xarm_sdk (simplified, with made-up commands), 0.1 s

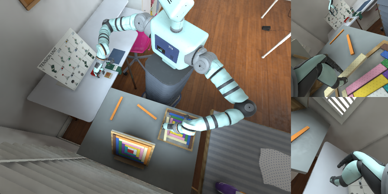R 469 -280 133, -1 0 -100, 100 0 -1, 18, tips 12 18 105, 12 61 106, 6 36 62. L 411 313 64, 2 1 -100, -54 84 0, 6, tips 13 -24 104, 13 -49 105, 5 -37 53. Base. Camera 623 330 940, -29 -29 -91, -70 72 0
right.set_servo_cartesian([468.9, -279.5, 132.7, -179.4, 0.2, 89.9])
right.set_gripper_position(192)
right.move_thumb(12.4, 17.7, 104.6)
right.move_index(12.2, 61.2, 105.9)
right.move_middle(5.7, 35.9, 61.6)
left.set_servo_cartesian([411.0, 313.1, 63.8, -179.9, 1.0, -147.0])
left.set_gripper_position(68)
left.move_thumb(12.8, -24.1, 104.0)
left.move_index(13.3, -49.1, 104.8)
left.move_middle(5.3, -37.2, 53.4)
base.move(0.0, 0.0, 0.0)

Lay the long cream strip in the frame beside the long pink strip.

right.set_servo_cartesian([469.0, -279.4, 132.7, -179.5, 0.1, 89.9])
right.move_thumb(12.4, 17.1, 104.6)
right.move_index(12.1, 60.8, 105.8)
right.move_middle(5.6, 36.0, 61.9)
left.set_servo_cartesian([392.9, 299.6, 45.4, -180.0, 0.4, -154.0])
left.set_gripper_position(0)
left.move_thumb(13.8, -34.8, 101.1)
left.move_index(14.3, -40.3, 101.8)
left.move_middle(5.3, -38.0, 52.9)
